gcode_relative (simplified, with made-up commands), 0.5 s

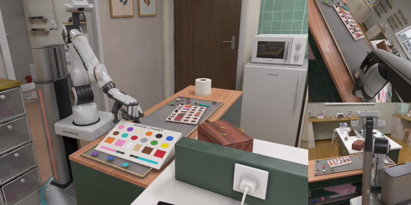R 473 -165 28, 9 -22 -97, 94 34 1, 23, tips 24 36 154, 24 98 156, 9 62 105, -14 57 94, -30 56 84. Base. Camera 1099 -1121 535, -42 85 -33, 90 43 -4

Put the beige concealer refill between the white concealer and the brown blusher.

G91 G1 X5.3 Y0.8 Z-16.1 A0.0 B0.0 C0.0 S22.2
